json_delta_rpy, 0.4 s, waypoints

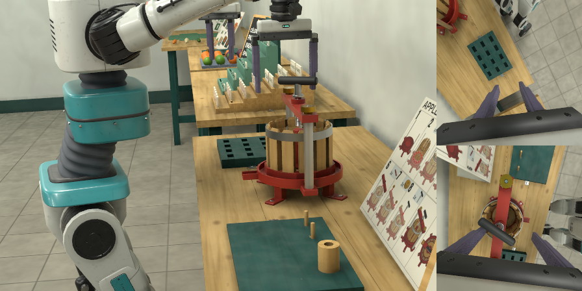R 480 -106 277, 0 1 -100, -97 22 1, 128. L 475 400 303, 0 0 -100, -82 57 0, 55. Base. Camera -140 -1562 554, 28 93 -26, 95 -30 -5

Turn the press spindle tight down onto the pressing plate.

{"right": {"position": {"x": -46.4, "y": -34.6, "z": -0.4}, "rotation": {"roll": -0.1, "pitch": -0.2, "yaw": -0.2}}, "left": {"position": {"x": -0.1, "y": -0.3, "z": 0.5}}, "base": {"forward": 0.2, "left": 0.0, "turn_left": 0.0}}
